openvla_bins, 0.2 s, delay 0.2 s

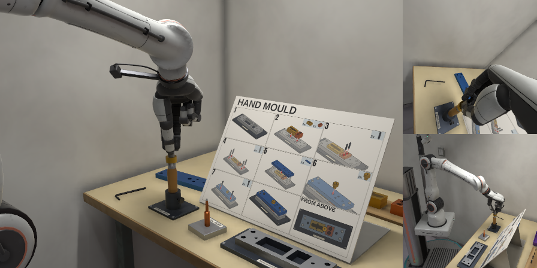R -75 24 1022, 2 94 33, 2 -33 94, 5, tips 22 48 176, 34 75 178, 9 74 178, -15 60 80, -31 59 73. Base. Camera 466, -2 -96 -26

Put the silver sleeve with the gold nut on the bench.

128 116 125 128 128 128 0 128 128 128 128 128 128 128 128 128 128 128 128 128 128 128 128 128 128
